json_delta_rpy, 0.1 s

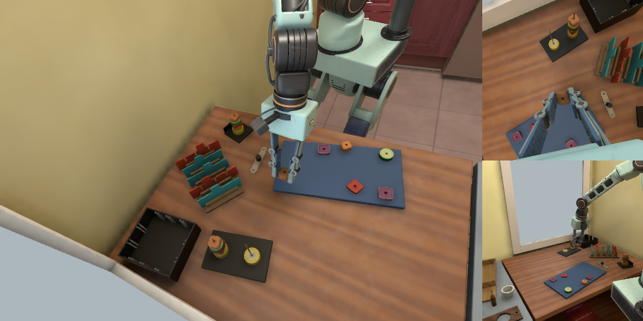R 538 167 153, 25 5 -97, 19 -98 0, 28. Base. Camera 794 404 689, -32 -51 -80, -67 72 -19

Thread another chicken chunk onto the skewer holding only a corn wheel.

{"arm": {"position": {"x": 22.0, "y": 3.4, "z": 2.2}, "rotation": {"roll": -0.2, "pitch": 0.0, "yaw": 2.8}, "grip": 0.19}}
